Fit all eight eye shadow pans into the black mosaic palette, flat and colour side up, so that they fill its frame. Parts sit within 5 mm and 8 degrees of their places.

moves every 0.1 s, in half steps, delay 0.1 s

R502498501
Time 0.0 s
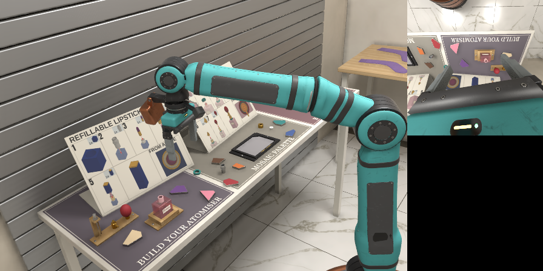C528 R472639488500600500452500412110

R509496505
R516496514501500503500
R533494533501500509500
R549494553504500514500
R565492576507500523500
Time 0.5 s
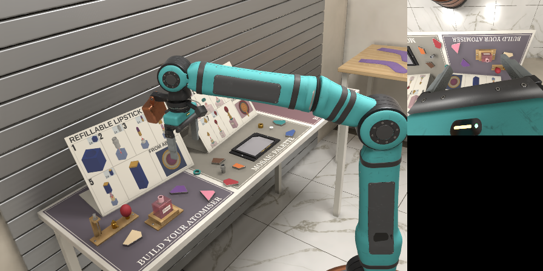C528 R475639492498600501452499412110

R575490590512500534500
R580486598517500542500
R583486603523500544500
R586486606524502540500
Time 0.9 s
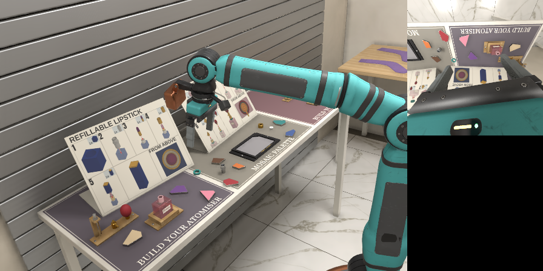C528 R488637507477597507453496412110

R589486609527502533500
R595486611525504519500
R601488611520504503500
R604490608509504486500
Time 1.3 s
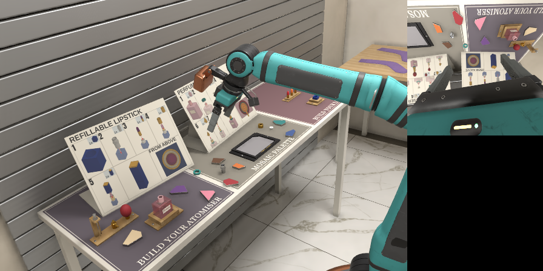C528 R506635529461590522452501412110

R605494605497502471500
R606494598486502461500
R604494596479502457500
R603492589476502460500
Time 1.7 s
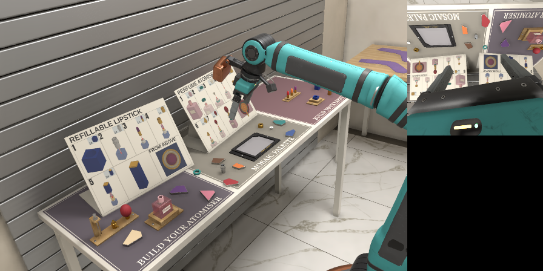C528 R522634544476595519452505413110

R598492585475500464500
R588492575478500471500
R574494566482500479500
R556494551488500487500
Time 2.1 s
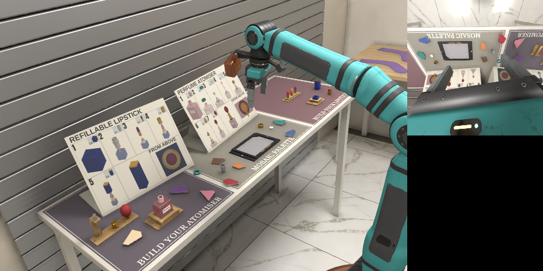C528 R539633559495600504452501412110

R539494535
R522496521498500495500
hold
hold
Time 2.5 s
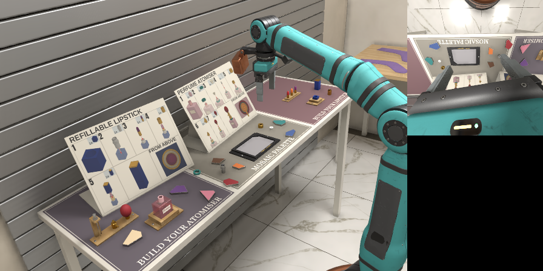C528 R545633565499600500452499412110

hold
hold
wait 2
R502496494
hold
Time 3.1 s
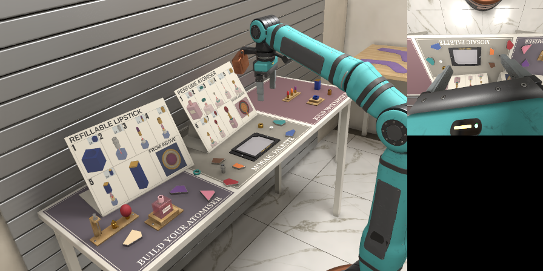C528 R545633565500600500452500412110

hold
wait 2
R501496498
hold
hold
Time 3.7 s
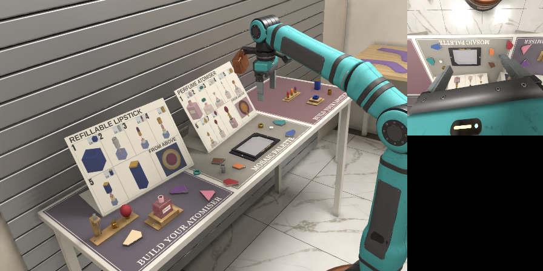C528 R545632565500600500452500412110

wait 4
R497510497501502503500
R489524496
R475550493506504506500
R460574493509504510487
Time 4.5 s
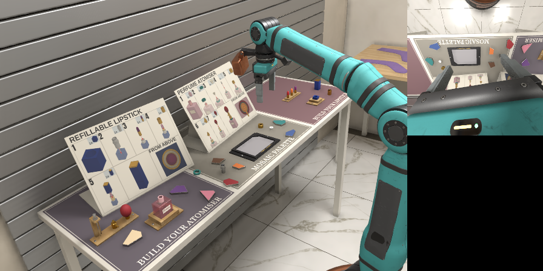C528 R543637565499600501451500413110

R446598492513508517500
R438614491517510523480
R432622489520514528500
R432624489523514531488
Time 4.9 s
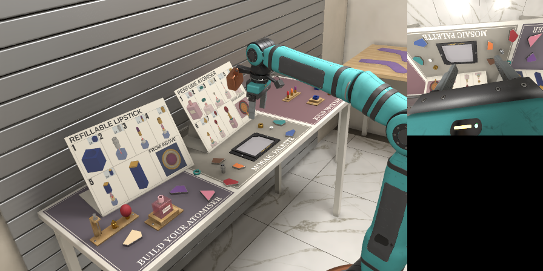C528 R533656564487599511446502416085

R429624490522514533500
R433624492520514533488
R438622489517512529500
R447616488514510526500
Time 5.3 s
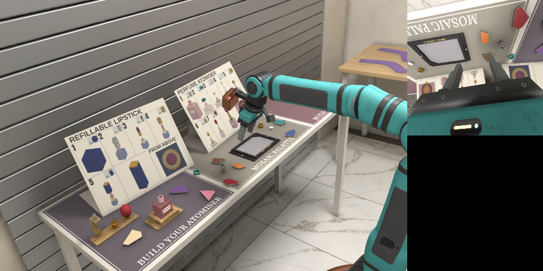C528 R520678563471593524439502421061

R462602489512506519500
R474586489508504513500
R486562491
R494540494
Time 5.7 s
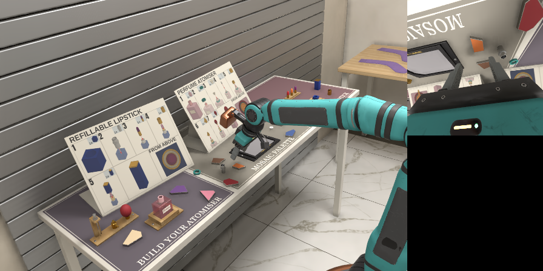C528 R515695561464588530436500423061

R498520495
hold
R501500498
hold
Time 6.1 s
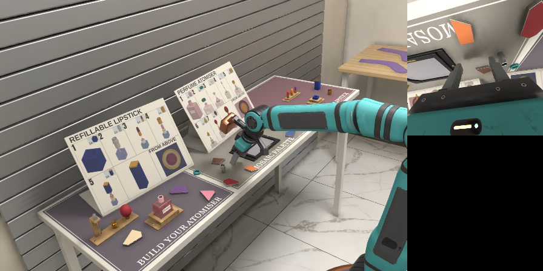C528 R514697560464588530436500423061

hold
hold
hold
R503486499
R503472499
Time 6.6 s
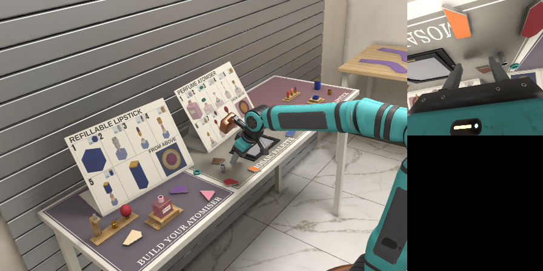C528 R514697560464588530436500423061

R506448496
R512436491
R531440479
R550458465
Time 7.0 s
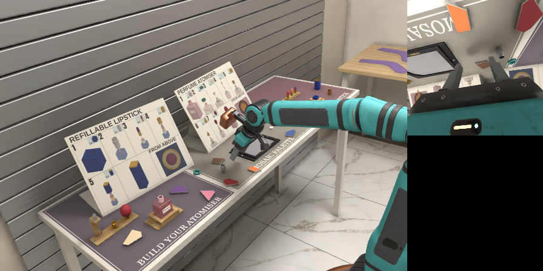C528 R515689560464588530436500423061

R561490458
R556518462
R538546475
R522558486
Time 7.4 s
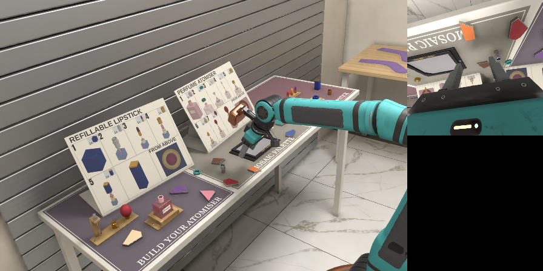C528 R525688553464588530436500423061

R508554494
R503538497
hold
R503504499
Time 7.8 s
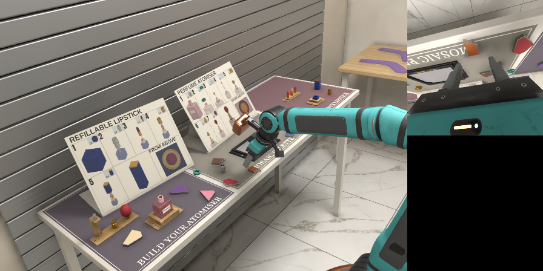C528 R526697552464588530436500423061

hold
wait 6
R502500501
hold
hold
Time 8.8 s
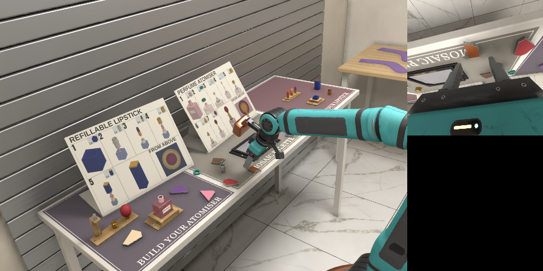C528 R527697552464588530436500423061

hold
R504502495500504500485
R506508494498506499500
R509516493498508499500
